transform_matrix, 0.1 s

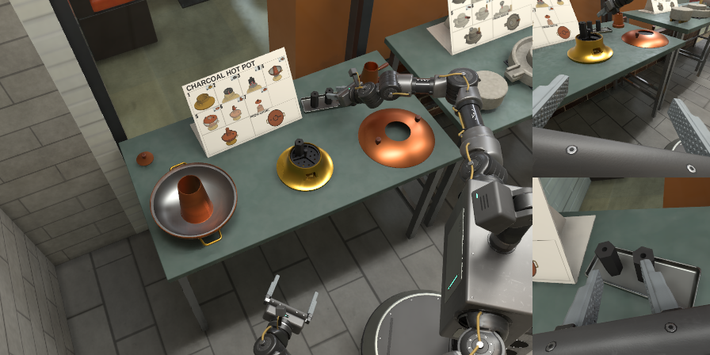R 561 -721 122, 68 -47 -57, -58 -82 -1, 42. L 542 133 207, -12 -97 -20, -97 16 -18, 110. Base. Camera 436 681 1623, 16 -53 -83, -97 -23 -4
right matrix: 0.459 -0.576 0.676 0.561 -0.332 -0.817 -0.471 -0.721 0.824 -0.008 -0.566 0.122; gripper: 0.042
left matrix: -0.207 -0.971 -0.119 0.542 -0.176 0.157 -0.972 0.133 0.962 -0.180 -0.204 0.207; gripper: 0.110
base: 0.000 0.000 0.000

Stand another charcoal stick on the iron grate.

right matrix: 0.438 -0.632 0.640 0.559 -0.356 -0.775 -0.522 -0.752 0.826 0.000 -0.564 0.107
left matrix: -0.207 -0.971 -0.119 0.542 -0.176 0.157 -0.972 0.133 0.962 -0.180 -0.203 0.207
